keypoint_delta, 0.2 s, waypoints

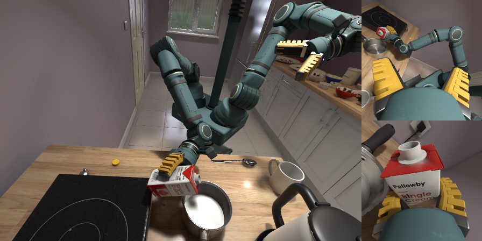R 14 382 255, -45 15 -88, -46 -88 9, 52. L 317 102 483, -89 45 1, -16 -33 93, 87. Camera 511, 6 58 82, 99 -10 0

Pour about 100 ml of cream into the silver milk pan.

R500500500496491501504507500 L500500500499498505501501496
